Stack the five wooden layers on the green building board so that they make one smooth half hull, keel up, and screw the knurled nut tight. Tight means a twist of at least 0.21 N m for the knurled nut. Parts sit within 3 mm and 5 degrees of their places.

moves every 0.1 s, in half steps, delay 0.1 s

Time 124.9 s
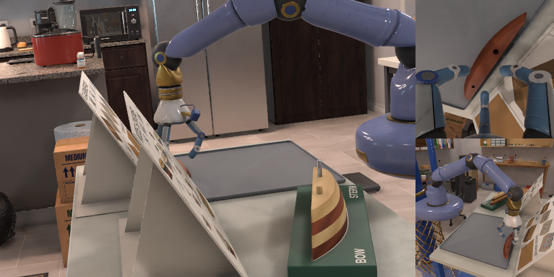C513 R468601640498600500402498481060t500462640i533519640m467519640e542510616

R497522501
R500520500
R502518501
R509510501
R515504502
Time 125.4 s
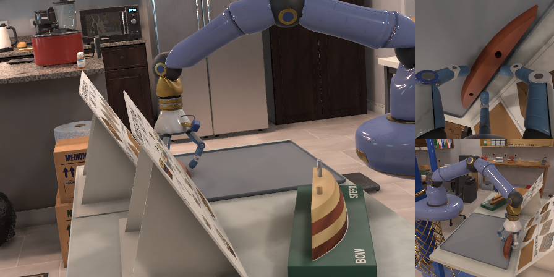C513 R468607640498600499402498481060t500462640i533519640m467519640e540514617

R518502504
R521502504
R520502503
R517502503
R508506502
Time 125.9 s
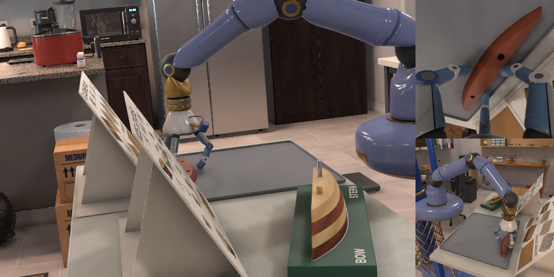C513 R473608641498600499402498481060t500462640i533519640m467519640e542510616

R502508501
R496508500
R496510500t500501500
R496510500t500501500
Rt500501500
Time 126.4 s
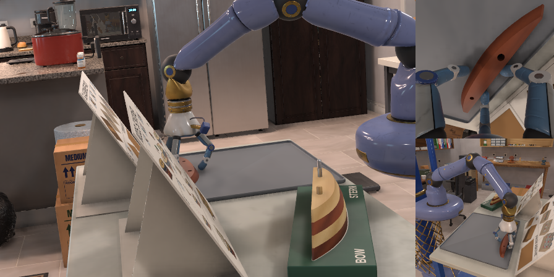C513 R473609641499600500402499481060t500462639i533519640m467519639e542510616

hold
hold
R497512501t500504497i496498494m504498494
R497516501t500506495
R497518501i496498494m504498494
R498518499i496498497m504497497
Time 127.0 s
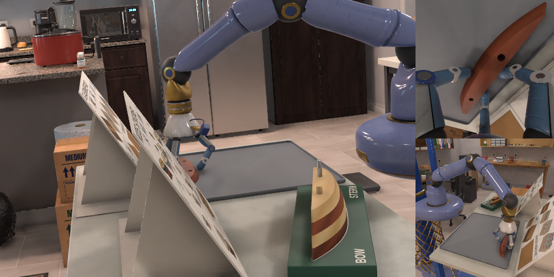C513 R473610641499600500402499481051t500466634i529517634m471517634e542511616

Rt500501500i495497499m505497499
Rt500499503
Rt500496506i496497500m499500500
Ri496497500m498501500
Rt500499504i499499500m501499500
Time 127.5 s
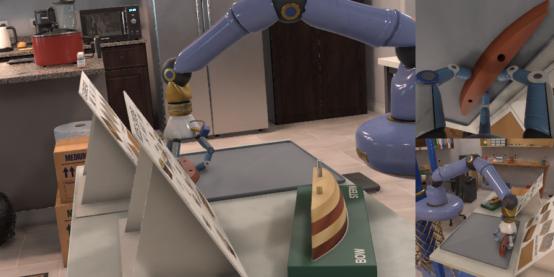C513 R473610642499600500402499481046t500466634i524515633m474515633e541512616

Rt500505499i496497498m506496498
Rt500509497i493495495m511494495
Rt500511496i490493493m511493494
Ri492493495m507493496
Rt500511496i495493498m503493499
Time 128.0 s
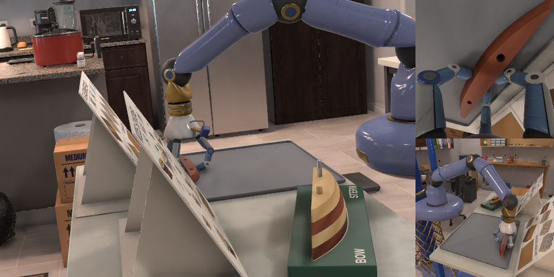C513 R473611642499600500402499481036t500467633i517513629m483514629e541512616

Ri496494499m504494499
Ri497494498m504494498
hold
R497510498
hold
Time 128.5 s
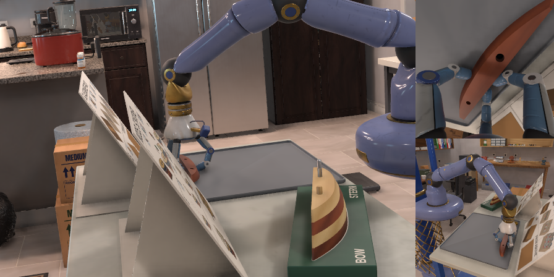C513 R473611642499600500402499481033t500466633i515513629m485513629e541512616

R497502498
R498492499
R498484499
R498478499
R498476499
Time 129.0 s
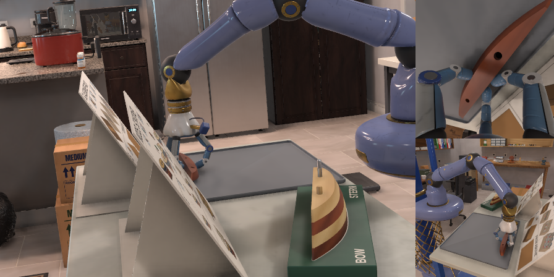C513 R473608641499600500402498481029t500469633i514512628m486512628e542510616

R500478500t500510496i497495499m502495499
R500484500
R499490502
hold
hold
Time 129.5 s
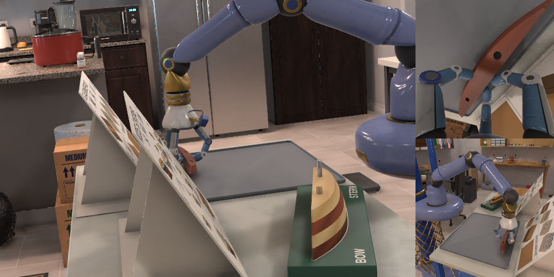C513 R473604641498600499402498481028t500470633i513512629m486512629e543508616

hold
R504480493501500498500
R512462484500502496500e511484481
R533454457502506492500
R553454429502508489500
R563454412503510488500
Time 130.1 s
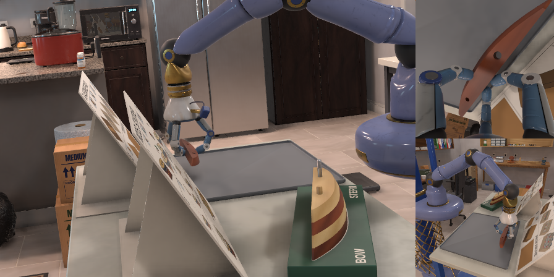C513 R476598637501600500401501483028t500470633i513512629m486512629e546504611

R568456408501510487500
R569458406501510487500
R569458406501510487500
R567460405501508487500e550472456
R566462402499508486500e549478457
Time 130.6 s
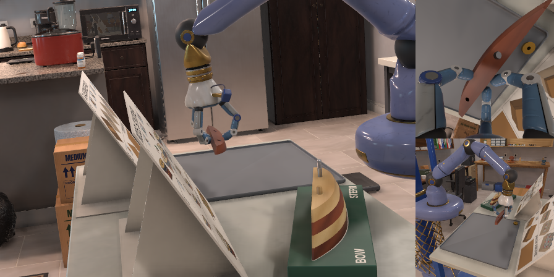C513 R494586612511599501401511492028t500470633i513512629m486512629e560491598

R564466399499510486500
R561472396499510486500
R557478394499510486500
R555482391498510487500
R550486387498508487500
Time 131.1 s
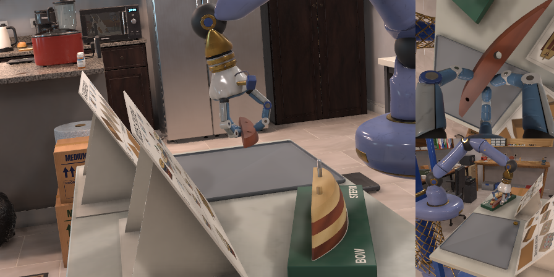C513 R511577585522597499403522501028t500470633i513512629m486512629e573486588

R547490388498508487500e518518462
R544498386498510487500
R542500385498510487500
R541502387498510487500
R539502386496510488500
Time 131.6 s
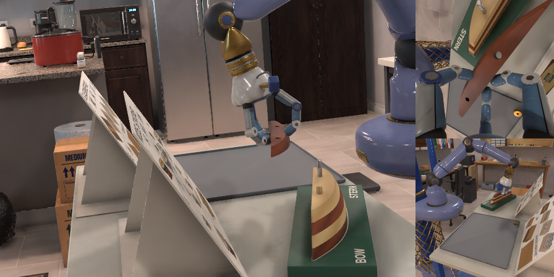C513 R524575553533594496406533509028t500470633i513512629m486512629e577491579

R539502386496508488500
R538502392496508491500
R532504409497506493500e500538469
R523506432
R513514459
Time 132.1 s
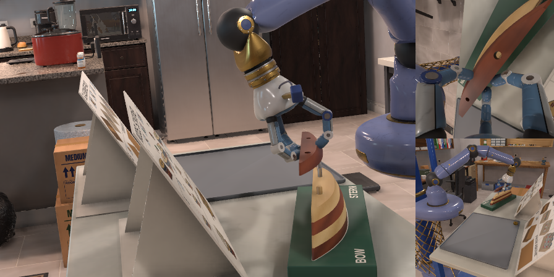C513 R534576524541591493410541515028t500470633i513512629m486512629e577501570

R505518484
R500512496
hold
hold
hold
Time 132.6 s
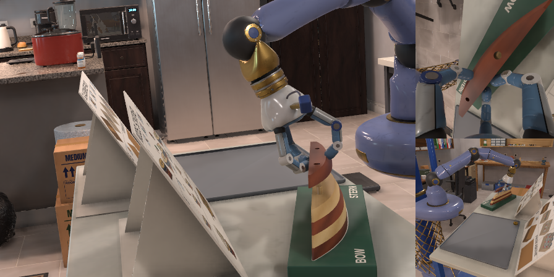C513 R536579519541591492411542515028t500470633i513512629m486512629e577505568

hold
R502502504
R504504505
hold
R500502500
R500502500
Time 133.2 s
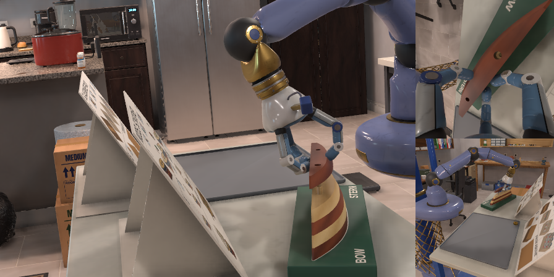C513 R537579519541591491410542515028t500470633i513512629m486512629e577504568

R499504502
hold
R500502500
hold
R503502499
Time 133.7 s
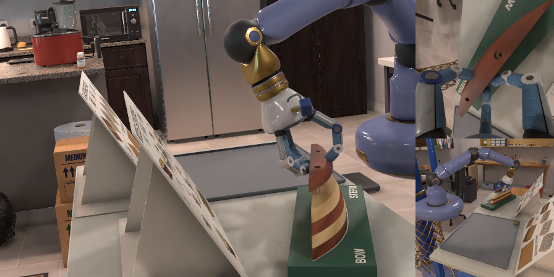C513 R537580519541591491410542515028t500470633i513512630m487512629e577505568

R502502501
hold
R499500502
hold
R500502500
hold
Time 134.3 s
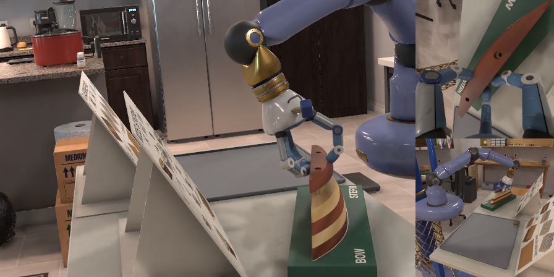C513 R537581519541591491410542515028t500470633i513512630m487512629e577505568

hold
hold
R500506500498500499500
R500512500
R499512502497500501500
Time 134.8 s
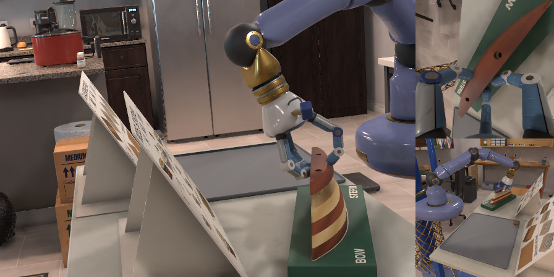C513 R537583519542590491411543515028t500470633i513512630m487512629e577505568

R499508502
R500504500
R498504499
hold
R501502498
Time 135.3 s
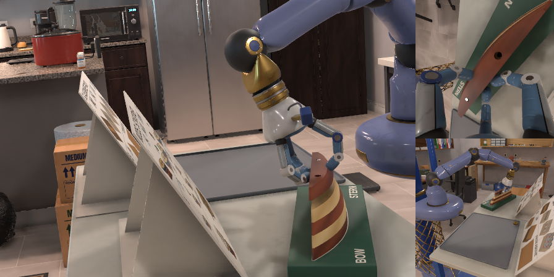C513 R537584519541591490411542514028t500470633i513512629m486511629e577505568

R502502501
R502502501
R499502502
R499502502
R500504500
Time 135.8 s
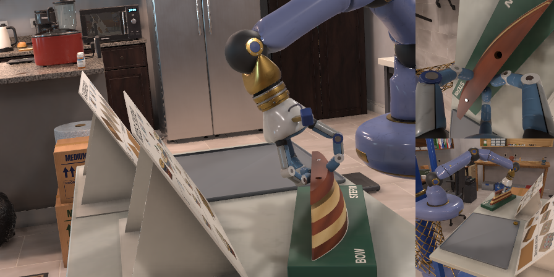C513 R537585519541591490411542514027t500470633i513512630m487511629e577505567

R498504499
R498504499
hold
R500500500
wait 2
R500506500498500499500
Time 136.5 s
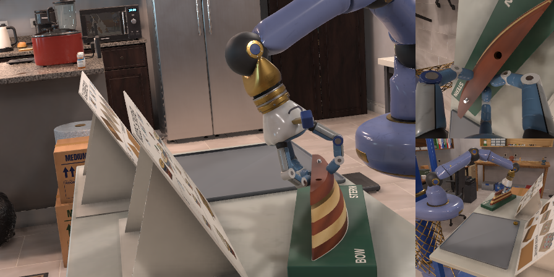C513 R537586519541591490410542514027t500470633i513512630m487512629e577506567

R500512500497500498500
R499514502497500498500
R500512500497500498500
R500506500
hold
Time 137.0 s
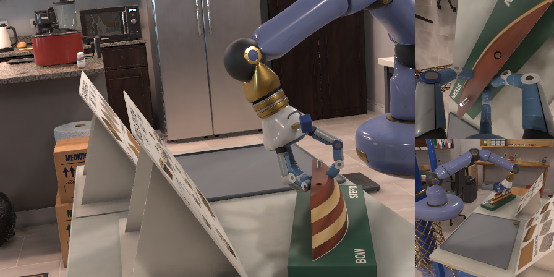C513 R537588519542590488411544513027t500470633i513511629m487511628e575506568

hold
Rt500507498i500497501m500497502
Rt500496508i512504512m488504513
Rt500475515i534517520m466517521
Rt500460513i546524519m453524520
Rt500456505i548525514m452526515
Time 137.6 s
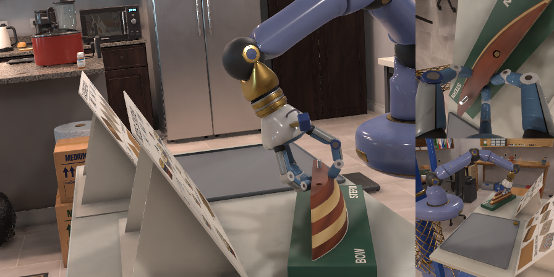C513 R536587519542590487411543513034t500463641i516512635m485511634e575506568

R510522499i531516500m451527511
Rt500485498i518509497m448529508
Rt500495499i510506497m440533502
Rm432537497
Rm429539493
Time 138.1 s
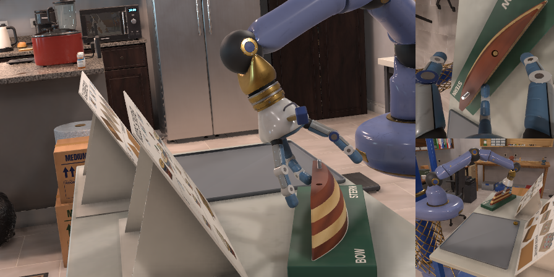C513 R535584519541590488411543513106t500418647i569540648m482512643e575506568

Rm426540490
Rm423542487
Rm420543485
Rm419544483
hold
Rm486508491
Rm517491511
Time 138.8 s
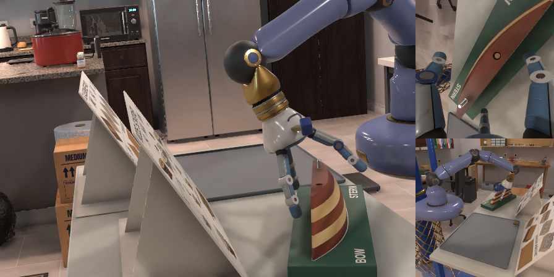C513 R537589519543590488411544513142t500418647i571541647m406553632e576507567

Rm521489514
R501492498501500505500m514493507
R503466499507500523500
R502440501513500543500t500501500i499499500m502499499
R500422507516494559500t500506502i493495503m507496501e613428496
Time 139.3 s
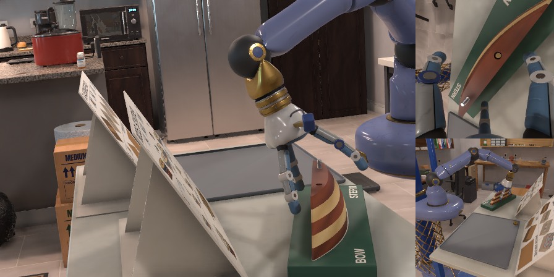C513 R537586519536593490408537514142t500418646i571541647m430540648e580503567

R492426521515482560500t500503500i498498500m502499499
R476454544508460537500t500507500i494497499m506497499
R457484563502440513500t500506499i496498498
R449498572502432501500t500510499i492496499m508496499
R453502574502430501500t500509500i491495500m510494500
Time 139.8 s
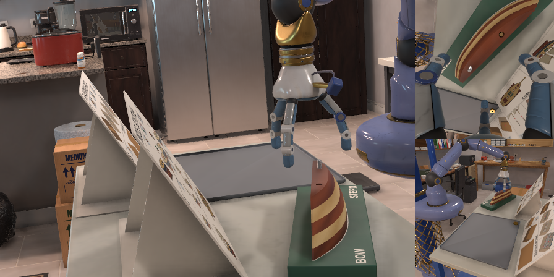C513 R531572528500600499401500488132t500426647i564537647m436537647e596488571

R454502572500430500500t500508500i490494500m510494500
R451504573500432500500t500506500i490494500m510494500
R449506572500432500500t500506500i490494500m510494500e465492530
R452506571500430500500t500506500i490494500m510494500e463496529
R450510570500430500500t500507500i490494500m510494500e462498531
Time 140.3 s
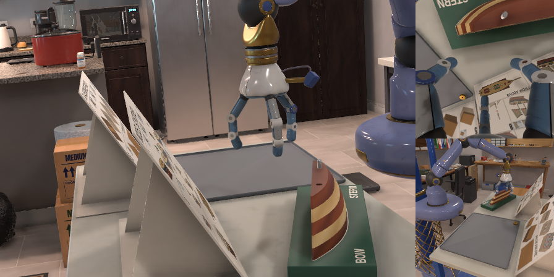C513 R517573548500600500429500430102t500438647i550529647m450529647e586483581

R447514571500430500500t500508500i490494500m510494500
R444520573500426500500t500508500i490494500m510494500
R441528579500418500500t500509500i489494500m511494500
R434536582500412500500t500508500i489494500m511494500
R428542583500408500500t500511500i490495500m509495500
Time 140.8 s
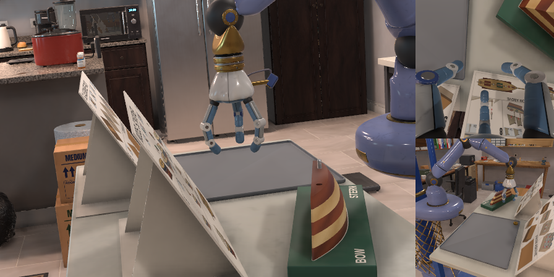C513 R503578568500600500491500400072t500449647i536520647m465520647e574484591

R427548582499404502500t500512500i495497500m505497500
R431550579497416501500t500512500i496497500m504498500e437540541
R435548568499452502500t500512500
R447544549499484502500t500505498i490494497m509495497
R464534520t500501500i499500500m501499500
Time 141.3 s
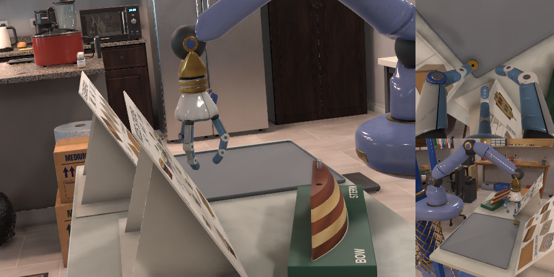C513 R484591590501600500561500421047t500466647i526515647m474515647e556494602

R480524497t500502500m499500500
R491512492
R496504495
hold
hold
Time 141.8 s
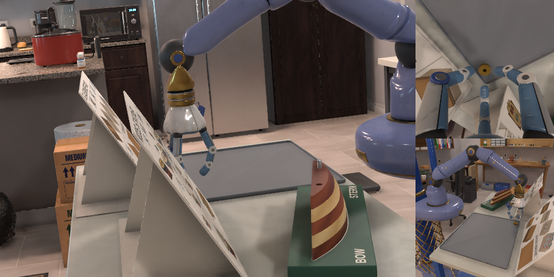C513 R478596592500600500562500421042t500471647i525514647m475514646e551501603

R500516496500496500500t500501500i499499500m501500500
R498532492500492500500t500502499i497498499m503499499
R497538493t500506498i491495497m508496497
R499536497t500502500i497499499m502499500
R500530500t500505499i493496498m506496498
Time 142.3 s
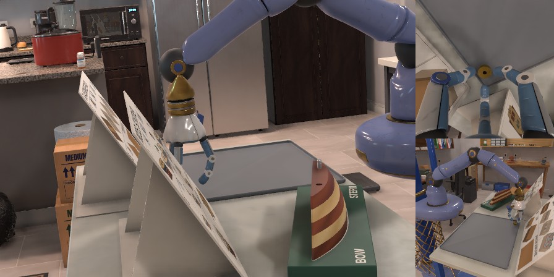C513 R477602591500600500564500423037t500473646i522513646m477513645e549504602

R500520500t500498502i504502502m497502502
Rt500498501
hold
hold
R500500500t500505500i495497500m504498500
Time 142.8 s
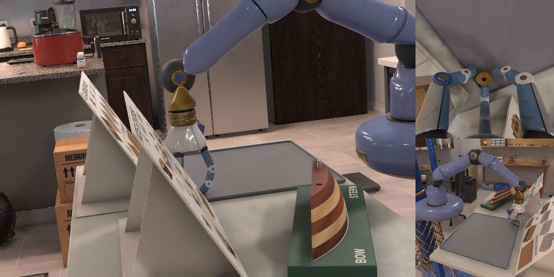C513 R477607590500600500564500423037t500473647i522513647m478513646e548506602

Ri495497500
Rt500505500m504497500
Rt500505500i495497500m504497500
Rt500501500m504497500
Rt500502499i498499499m501499499
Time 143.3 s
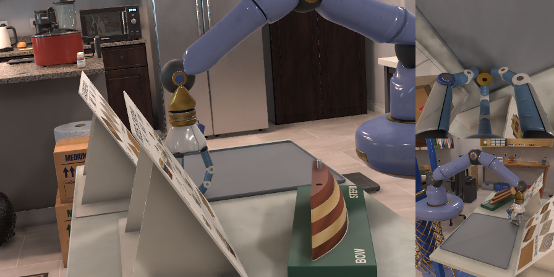C513 R477607590500600500564500423027t500478647i518510648m482511647e548506602

Rt500506497i492495495m507496496
Rt500512495i486492492m513493493
R500500500t500514494i483490491m516491492
hold
Rm515491492
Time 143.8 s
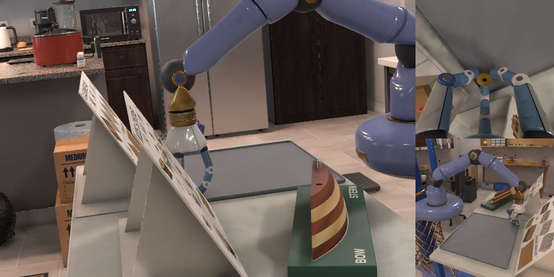C513 R477607590500600500564500423024t500480646i516510646m483510646e548506602

Ri485491492
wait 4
R502492501
R502478501
R505468503
R506466506502498501500
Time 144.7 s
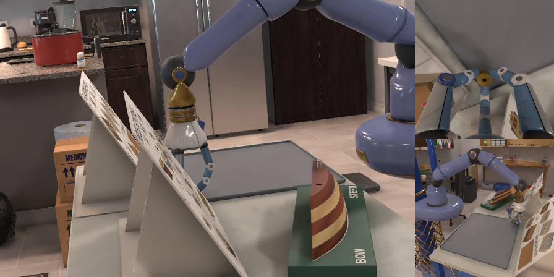C513 R478603591500600500564500423024t500480646i516509646m483510646e549503603

R506474506
R503484502500500500500
hold
hold
hold
R521484504
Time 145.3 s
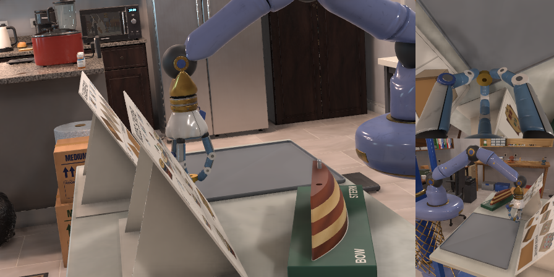C513 R479599591500600500565500424024t500480646i516509646m483510646e551501603

R544466505500496500500
R566444500500480500500m514490492
R580432488501462498500e567424506
R578430461501444498500e567434501
R566434435501432498500e556452497
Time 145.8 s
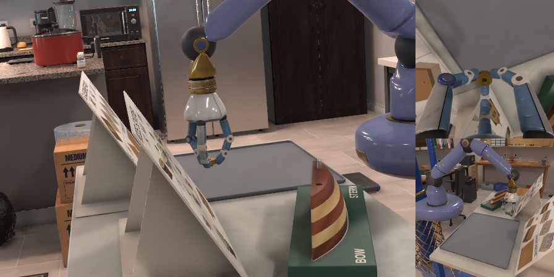C513 R492589591499600500575501434024t500479646i516509646m483510646e562487604

R557440418499428497500e546468493
R556444412499428497500
R557448410501428498500
R560454410500428500500
R565464408498428499500
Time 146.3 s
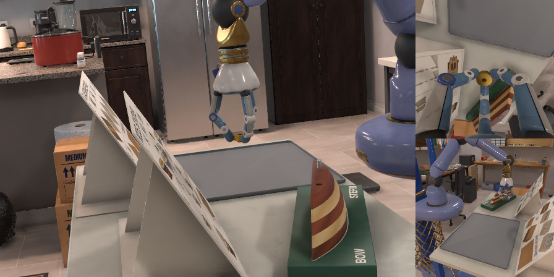C513 R508573569499600500600501494024t500479646i516509646m482510646e575477603

R568470408499428497500
R571482410499428497500
R573492411498428499500
R573498415498434499500e497506489
R567500424498444499500e477512500
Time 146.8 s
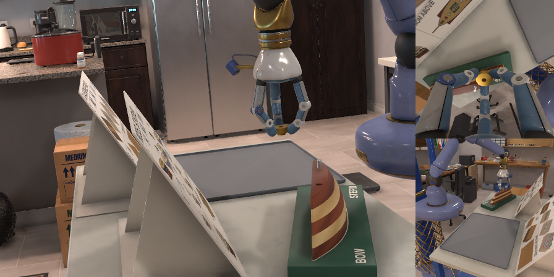C513 R527566544500600500580500559024t500479646i516509646m482510646e581476599

R548502445498468499500e481512500
R530500467498490499500e494506494
R517500484
R506500494
hold
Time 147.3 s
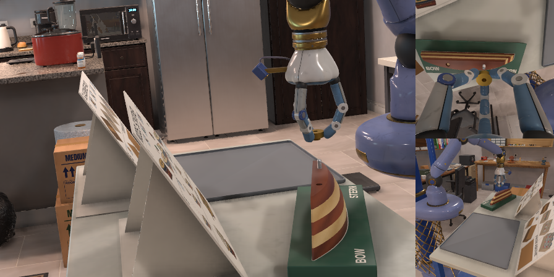C513 R539567531500600500562500579024t500479646i516509646m482510646e578478597

Rt500514494i486492493m514489492
hold
hold
R502512501
R502526501
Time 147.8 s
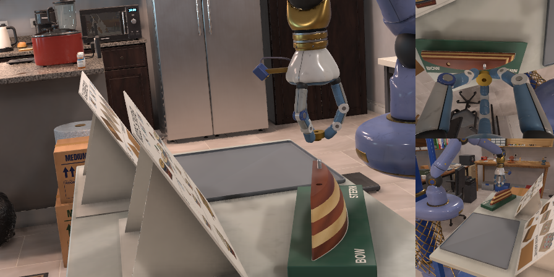C513 R539567531500600500562500578024t500479646i516509646m482510646e578478597

R503534499
R503534499
R502524501
R502514501
R500508500
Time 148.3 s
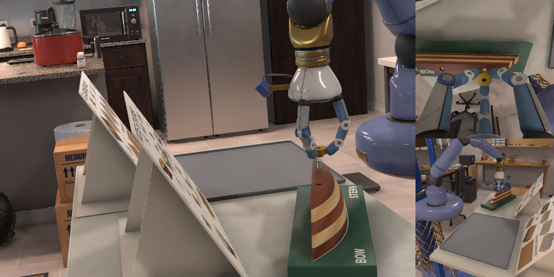C513 R540575531500600500562500578024t500479646i516509646m482510646e576480595

R500506500
R500504500
R500504500
hold
hold
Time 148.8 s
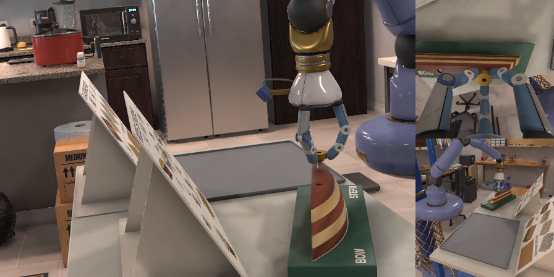C513 R540576531500600500562500578024t500479646i516509646m482510646e576480595

hold
R502504501
R502508501
R500510500
R500510500
hold
